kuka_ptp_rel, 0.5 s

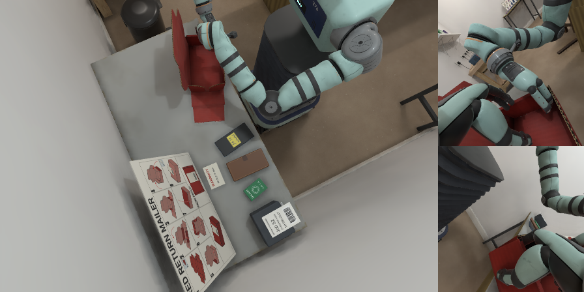R joints 26 24 1 121 119 -128 -13, 409 -154 828, 15 17 -97, -13 98 15, 17, tips 12 23 104, 17 53 105, 4 52 105. L joints 76 17 -47 92 96 -90 16, 455 -124 894, 0 -1 -100, -4 100 -1, 53, tips 13 -7 105, 18 -73 106, 4 -73 106. Torso joints 177. Base. Camera 660 413 1772, -8 -16 -98, -90 44 0

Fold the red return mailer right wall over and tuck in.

R: PTP_REL {A1 3.40, A2 2.72, A3 -2.99, A4 -4.88, A5 8.98, A6 -3.59, A7 -4.74}
R: GRIP(13.1)
R: SET_thumb({thumb_x 0.4, thumb_y 4.0, thumb_z -1.3})
R: SET_index({index_x 0.0, index_y -1.0, index_z -0.4})
L: PTP_REL {A1 -4.69, A2 9.01, A3 0.68, A4 13.63, A5 -6.07, A6 -1.39, A7 16.90}
L: GRIP(80.6)
L: SET_thumb({thumb_x -0.1, thumb_y 16.2, thumb_z -5.3})
L: SET_index({index_x 0.1, index_y -15.3, index_z -4.9})
L: SET_middle({middle_x -0.1, middle_y -16.0, middle_z -3.6})
